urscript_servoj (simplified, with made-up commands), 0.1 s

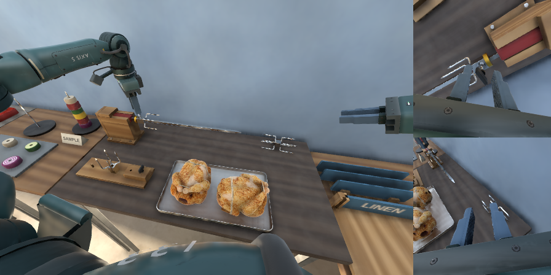R joints 57 44 -31 78 -73 75 -51, 586 -211 227, 30 84 -46, 94 -34 0, 26. L joints 108 62 -106 75 -83 91 156, 503 453 163, 0 1 -100, 58 81 1, 32. Torso joints 392. Base. Camera 108 29 477, 70 25 -67, 34 -94 0
right: servoj([0.9914, 0.7680, -0.5474, 1.3630, -1.2773, 1.3165, -0.8868])
right: rq_move(195)
left: servoj([1.8792, 1.0873, -1.8540, 1.3161, -1.4419, 1.5961, 2.7283])
left: rq_move(181)
set_torso([0.392])
set_base([0.000, 0.000, 0.0000])

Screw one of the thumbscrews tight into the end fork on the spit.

left: servoj([1.8795, 1.0872, -1.8534, 1.3159, -1.4420, 1.5970, 2.7385])
set_base([0.000, 0.000, 0.0002])
